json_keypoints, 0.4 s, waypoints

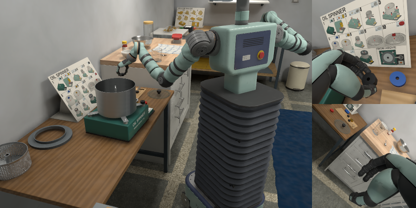R 302 -378 1076, 0 0 -100, 72 69 0, 33, tips 12 16 105, 21 62 105, 5 62 105. L 552 449 936, 30 -5 -95, -7 -100 3, 20, tips 13 -23 104, 20 -56 105, 5 -55 105. Base. Camera -991 1013 1501, 80 -42 -43, -47 -88 -1
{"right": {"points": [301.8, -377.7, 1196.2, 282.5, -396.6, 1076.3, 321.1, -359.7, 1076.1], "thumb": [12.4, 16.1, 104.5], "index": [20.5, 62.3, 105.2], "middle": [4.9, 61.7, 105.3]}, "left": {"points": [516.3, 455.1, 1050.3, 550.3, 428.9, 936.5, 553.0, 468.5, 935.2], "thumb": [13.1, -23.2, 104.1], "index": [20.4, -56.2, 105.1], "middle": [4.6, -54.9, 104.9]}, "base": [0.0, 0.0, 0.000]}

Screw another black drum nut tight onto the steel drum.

{"right": {"points": [301.5, -377.6, 1196.2, 282.3, -396.6, 1076.2, 320.8, -359.8, 1076.1], "thumb": [12.3, 16.2, 104.5], "middle": [4.9, 61.6, 105.4]}, "left": {"points": [434.5, 508.1, 1118.1, 467.5, 487.5, 1003.8, 470.8, 512.5, 1003.1], "thumb": [14.1, -37.3, 100.1], "index": [19.3, -49.7, 103.1], "middle": [4.5, -47.6, 102.1]}}
